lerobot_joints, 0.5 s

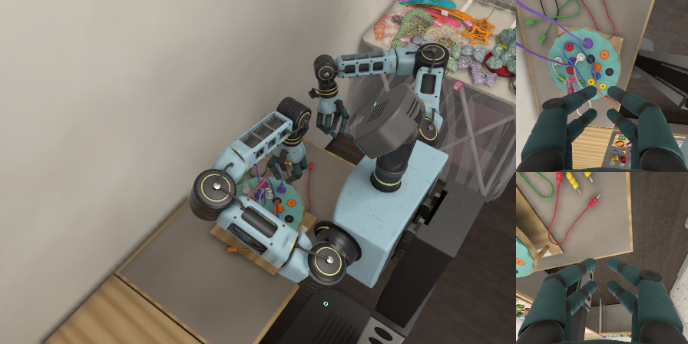R joints 121 77 -125 118 -70 95 -38, 334 -316 227, -33 9 -94, -25 -97 0, 14, tips 18 -15 131, 19 15 131, -19 15 131, -19 -15 131. L joints 110 14 -89 110 -69 93 -75, 321 -16 315, -2 7 -100, -99 -16 1, 13, tips 19 15 131, 19 -15 131, -19 -15 131, -19 15 131. Torso joints 752. Base. Camera -92 681 1360, 36 -49 -79, -80 -60 0
{"right_j1.pos": 121.2, "right_j2.pos": 77.3, "right_j3.pos": -125.0, "right_j4.pos": 117.7, "right_j5.pos": -70.3, "right_j6.pos": 95.3, "right_j7.pos": -37.7, "right_grip.pos": 13, "right_thumb_x.pos": 18.4, "right_thumb_y.pos": -15.0, "right_thumb_z.pos": 130.9, "right_index_x.pos": 18.6, "right_index_y.pos": 15.3, "right_index_z.pos": 131.3, "right_middle_x.pos": -18.6, "right_middle_y.pos": 15.0, "right_middle_z.pos": 131.1, "right_ring_x.pos": -18.6, "right_ring_y.pos": -15.1, "right_ring_z.pos": 131.2, "left_j1.pos": 109.5, "left_j2.pos": 14.0, "left_j3.pos": -89.2, "left_j4.pos": 109.9, "left_j5.pos": -69.0, "left_j6.pos": 92.7, "left_j7.pos": -74.9, "left_grip.pos": 12, "left_thumb_x.pos": 18.6, "left_thumb_y.pos": 14.9, "left_thumb_z.pos": 130.9, "left_index_x.pos": 18.6, "left_index_y.pos": -14.7, "left_index_z.pos": 131.2, "left_middle_x.pos": -18.6, "left_middle_y.pos": -15.0, "left_middle_z.pos": 130.8, "left_ring_x.pos": -18.6, "left_ring_y.pos": 15.0, "left_ring_z.pos": 131.1, "t1.pos": 752.5, "forward.pos": 0.0, "left.pos": 0.0, "turn_left.pos": 0.0}

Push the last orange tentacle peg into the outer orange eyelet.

{"right_j1.pos": 121.1, "right_j2.pos": 77.3, "right_j3.pos": -125.0, "right_j4.pos": 117.7, "right_j5.pos": -70.4, "right_j6.pos": 95.2, "right_j7.pos": -37.7, "right_grip.pos": 13, "right_thumb_x.pos": 18.4, "right_thumb_y.pos": -15.2, "right_thumb_z.pos": 131.0, "right_index_x.pos": 18.6, "right_index_y.pos": 15.4, "right_index_z.pos": 130.7, "right_middle_x.pos": -18.6, "right_middle_y.pos": 14.8, "right_middle_z.pos": 130.5, "right_ring_x.pos": -18.6, "right_ring_y.pos": -15.0, "right_ring_z.pos": 130.5, "left_j1.pos": 110.7, "left_j2.pos": 23.3, "left_j3.pos": -93.6, "left_j4.pos": 112.7, "left_j5.pos": -69.6, "left_j6.pos": 89.2, "left_j7.pos": -56.7, "left_grip.pos": 12, "left_thumb_x.pos": 18.6, "left_thumb_y.pos": 14.1, "left_thumb_z.pos": 131.4, "left_index_x.pos": 18.6, "left_index_y.pos": -14.6, "left_index_z.pos": 131.4, "left_middle_x.pos": -18.6, "left_middle_y.pos": -15.4, "left_middle_z.pos": 130.6, "left_ring_x.pos": -18.6, "left_ring_y.pos": 14.9, "left_ring_z.pos": 131.1, "t1.pos": 753.0, "forward.pos": 0.1, "left.pos": 0.0, "turn_left.pos": 0.0}
